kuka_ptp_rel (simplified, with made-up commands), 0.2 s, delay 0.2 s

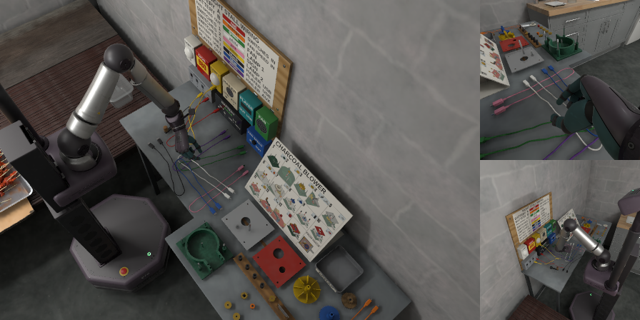R joints -10 51 -12 108 123 -50 23, 464 -182 90, 40 -47 -79, -76 -65 0, 10, tips 15 29 124, 15 65 126, 6 44 74, -10 41 66, -22 39 60. Torso joints 753. Base. Camera 27 -1000 1634, 32 39 -87, 79 -61 1

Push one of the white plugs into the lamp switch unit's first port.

PTP_REL {A1 5.51, A2 4.32, A3 0.10, A4 -8.64, A5 4.29, A6 -3.77, A7 -3.70}
SET_torso({t1 0.9})
